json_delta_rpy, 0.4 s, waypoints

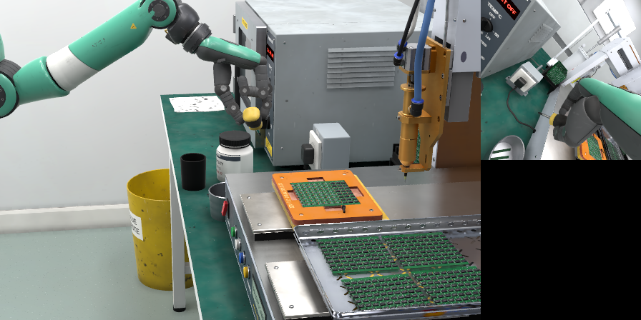R 688 -120 223, 18 -30 -94, 98 2 19, 14, tips 21 35 153, 23 84 154, 8 55 79. Camera 446 -1619 702, 14 92 -36, 99 -14 0

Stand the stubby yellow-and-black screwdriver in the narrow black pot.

{"arm": {"position": {"x": -54.5, "y": 92.5, "z": -12.3}, "rotation": {"roll": -16.4, "pitch": 9.2, "yaw": 10.8}, "grip": 0.00, "thumb": {"thumb_x": 2.1, "thumb_y": 16.0, "thumb_z": -4.0}, "index": {"index_x": 2.3, "index_y": -16.3, "index_z": -4.1}, "middle": {"middle_x": 0.0, "middle_y": 1.0, "middle_z": -0.1}}}
